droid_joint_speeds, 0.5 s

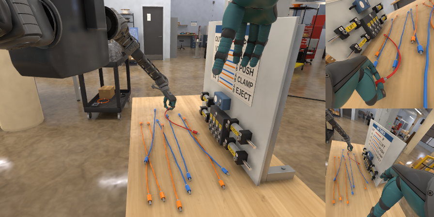R joints 107 62 -94 95 -53 74 148, 512 -243 513, -17 7 -98, 39 92 0, 96, tips 15 -12 123, 21 106 124, 4 106 125, -13 107 122. L joints -41 67 -3 59 -27 48 72, 214 657 20, -4 -8 -100, -89 46 -1, 2, tips 19 -34 107, 18 -58 108, 6 -45 63, -10 -43 57. Torso joints 571. Base. Camera 478 -629 575, -22 90 -38, 97 24 0

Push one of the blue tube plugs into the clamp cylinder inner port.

[0.00, 0.00, 0.00, 0.00, 0.00, 0.00, 0.00, 0.00, 0.000, 0.000, 0.000, 0.000, 0.000, 0.000, 0.000, 0.000, 0.000, 0.000, 0.000, 0.000, 0.68, -0.18, -0.34, -0.64, -0.31, 0.44, -0.22, 1.00, 0.000, 0.000, 0.000, 0.000, 0.000, 0.000, 0.000, 0.000, 0.000, 0.000, 0.000, 0.000, 0.000, 0.000, 0.000, 0.000]
